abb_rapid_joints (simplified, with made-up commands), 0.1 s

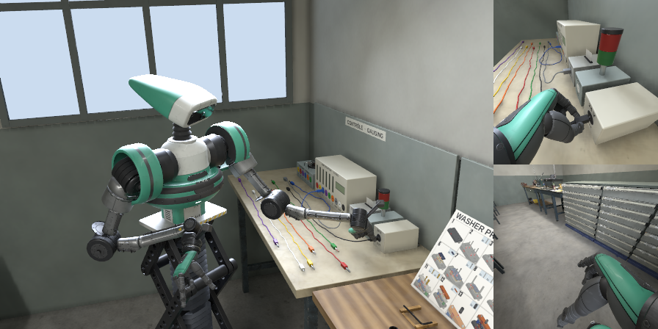R joints -29 18 -36 140 -56 -100 129, 276 -197 91, 60 0 -80, -1 -100 -1, 72, tips 15 -12 123, 15 106 124, 6 43 74, -10 40 66, -22 39 60. L joints 32 12 9 63 -44 -100 141, 480 527 58, 29 50 -81, 86 -51 -1, 1, tips 16 -36 124, 16 -59 125, 7 -45 62, -10 -43 56, -22 -42 51. Torso joints 362. Base. Camera 1170 -859 850, -67 68 -30, 72 69 -5
T_ROB_R: MoveAbsJ [-28.7,17.5,-35.9,140.1,-55.8,-99.9,129.0], v10, fine, tool0;
T_ROB_R: g_MoveTo 71.8;
T_ROB_R: Set_thumb [15.1,-12.3,123.0];
T_ROB_R: Set_index [15.4,105.5,123.8];
T_ROB_R: Set_middle [6.0,43.5,74.3];
T_ROB_R: Set_ring [-9.8,40.2,66.3];
T_ROB_R: Set_little [-21.5,38.6,59.9];
T_ROB_L: MoveAbsJ [32.1,12.3,8.6,63.0,-44.0,-100.1,141.1], v10, fine, tool0;
T_ROB_L: g_MoveTo 0.8;
T_ROB_L: Set_thumb [16.0,-36.1,124.1];
T_ROB_L: Set_index [15.7,-58.8,125.4];
T_ROB_L: Set_middle [6.7,-45.0,62.1];
T_ROB_L: Set_ring [-9.9,-43.0,56.0];
T_ROB_L: Set_little [-21.7,-41.7,51.1];
Set_torso [362.1];
Set_base [0.0,0.0,0.0];

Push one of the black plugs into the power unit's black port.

T_ROB_R: MoveAbsJ [-28.4,17.3,-36.0,139.9,-55.8,-100.0,128.8], v20, fine, tool0;
T_ROB_R: g_MoveTo 71.5;
T_ROB_R: Set_thumb [14.9,-12.0,123.1];
T_ROB_R: Set_index [15.6,105.6,124.2];
T_ROB_R: Set_middle [6.0,43.5,74.2];
T_ROB_R: Set_ring [-9.8,40.2,66.2];
T_ROB_R: Set_little [-21.3,38.6,59.9];
T_ROB_L: MoveAbsJ [34.1,12.6,8.8,59.8,-44.2,-99.6,142.2], v150, fine, tool0;
T_ROB_L: g_MoveTo 0.0;
T_ROB_L: Set_thumb [20.0,-59.8,114.1];
T_ROB_L: Set_index [20.7,-33.6,114.4];
T_ROB_L: Set_middle [6.7,-45.1,62.1];
T_ROB_L: Set_ring [-10.1,-43.2,55.8];
T_ROB_L: Set_little [-21.0,-40.8,51.8];
Set_base [0.1,0.2,0.0];
